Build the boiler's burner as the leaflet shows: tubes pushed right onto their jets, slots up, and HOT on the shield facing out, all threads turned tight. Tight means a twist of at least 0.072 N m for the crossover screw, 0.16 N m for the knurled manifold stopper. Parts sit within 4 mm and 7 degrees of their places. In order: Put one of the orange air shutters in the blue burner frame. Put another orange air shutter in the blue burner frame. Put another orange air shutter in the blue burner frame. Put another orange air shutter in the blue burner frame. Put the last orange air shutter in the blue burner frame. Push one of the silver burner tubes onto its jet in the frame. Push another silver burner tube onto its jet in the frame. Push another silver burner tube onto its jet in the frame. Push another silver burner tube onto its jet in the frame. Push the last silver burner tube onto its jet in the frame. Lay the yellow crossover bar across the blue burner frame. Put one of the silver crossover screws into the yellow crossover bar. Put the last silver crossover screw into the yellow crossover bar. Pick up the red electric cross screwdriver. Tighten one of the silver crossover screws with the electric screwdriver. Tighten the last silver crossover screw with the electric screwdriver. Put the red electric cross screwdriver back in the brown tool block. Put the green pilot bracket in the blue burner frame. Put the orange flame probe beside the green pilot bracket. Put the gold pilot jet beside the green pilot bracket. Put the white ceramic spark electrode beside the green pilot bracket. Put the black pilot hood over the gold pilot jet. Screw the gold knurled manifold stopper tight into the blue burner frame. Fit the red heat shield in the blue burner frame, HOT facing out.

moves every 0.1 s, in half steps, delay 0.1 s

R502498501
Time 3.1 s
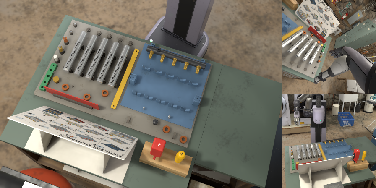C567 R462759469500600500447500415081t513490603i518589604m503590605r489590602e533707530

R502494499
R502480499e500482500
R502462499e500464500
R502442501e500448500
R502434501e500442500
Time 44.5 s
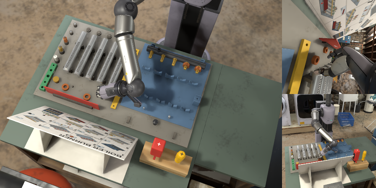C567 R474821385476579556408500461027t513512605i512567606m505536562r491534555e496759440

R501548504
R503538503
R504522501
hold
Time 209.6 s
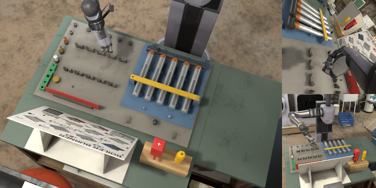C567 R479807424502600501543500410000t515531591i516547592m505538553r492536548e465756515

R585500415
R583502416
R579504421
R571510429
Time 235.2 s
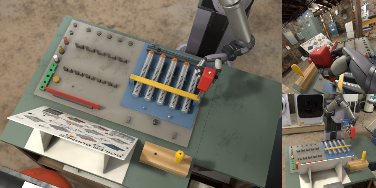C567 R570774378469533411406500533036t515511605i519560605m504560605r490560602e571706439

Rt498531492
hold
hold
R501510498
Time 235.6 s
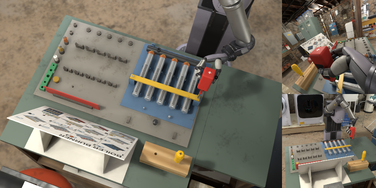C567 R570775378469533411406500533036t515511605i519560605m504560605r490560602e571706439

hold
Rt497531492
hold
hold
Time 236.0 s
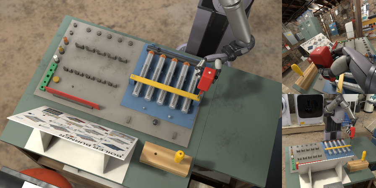C567 R570775378469533411406500533036t515511605i519560605m504560605r490560602e571706438

hold
hold
hold
Rt496531492
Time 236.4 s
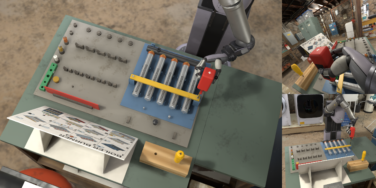C567 R570775378469533411406500533036t515511605i519560605m504560605r490560602e571706438

hold
hold
hold
R501510498
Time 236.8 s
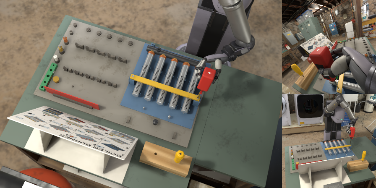C567 R570775378469533411406500533036t514511605i519560605m504560605r490560602e571706438

hold
hold
hold
hold
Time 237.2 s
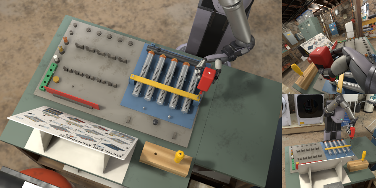C567 R570775378469533411406500533036t514511605i519560605m504560605r490560602e571706438

hold
hold
hold
Rt495531492
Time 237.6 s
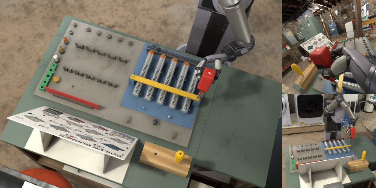C567 R570775378469533411406500533036t514511605i519560605m504560605r490560602e571706438

hold
hold
hold
hold
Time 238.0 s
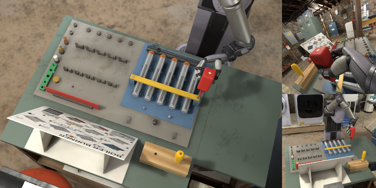C567 R570775378469533411406500533036t513511605i519559605m504560605r490560602e571706438

R498508499
hold
R495510503
hold
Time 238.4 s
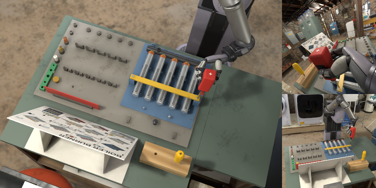C567 R571775378471532410405500531037t511511604i519559606m504561605r490562602e571706438

Rt499530492i499485496
hold
R497510503
hold
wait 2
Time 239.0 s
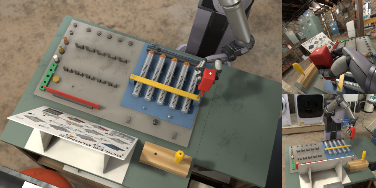C567 R571775378471532410405501531037t512511604i519560606m504561605r490562602e571706438

Rt500530493m500487495
R498512501
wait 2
R496508501
R496506499
R496502501502500501500
R496498501502496501500
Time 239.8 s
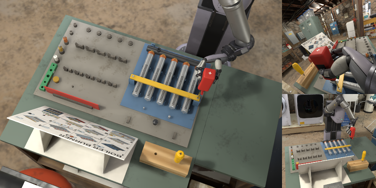C567 R571775378471533410405500531037t512511604i519560606m504561605r490562602e571706439

R496492501502490501500t501530493
R496484501502488501500
R496470501502488501500
R495454503500490500500
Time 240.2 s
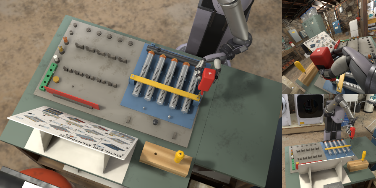C567 R570774378477534409403500524037t511511604i518560606m503560605r489561602e569703441

R488444507500496500500
R475444514500504500500
R453454519499514502500t503531492r501496499
R430464525500522500500
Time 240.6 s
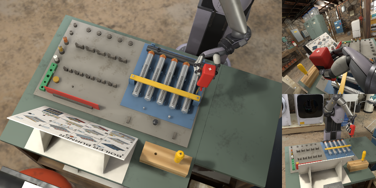C567 R567765379477534409403500524037t511511604i519559606m504560605r490561602e564699447

R407478533500528500500
R391488539500532500500
R381494542500534500500t504531492i498485495
R377498543500536500500
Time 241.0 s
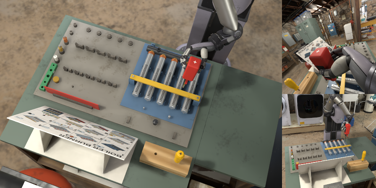C567 R550763385463534414408500540037t511511604i518559606m504560605r490561602e557696452

R377498543500536500500
R376498545502538501500
R376498545502538499500
R377498543501538498500
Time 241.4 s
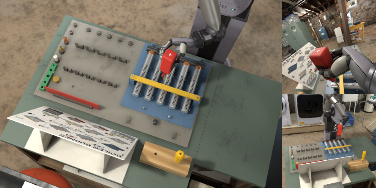C567 R529763392446534423418500557037t512511604i517559605m503560605r490561602e549696456

R381502542501536498500
R388506540500534500500
R406514535500528500500
R426522526500522500500
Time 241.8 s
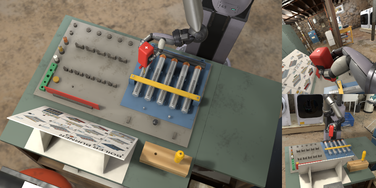C567 R510764399433535434430501572037t512511604i517559605m503560605r490561602e541698458

R453524518500514500500
R476524510
R493516504t504531492i500485496
hold
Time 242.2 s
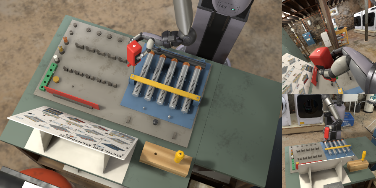C567 R503768401429535439435501576037t512511604i517559605m503560605r490561602e538700457

hold
hold
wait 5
R504500501
R504504501
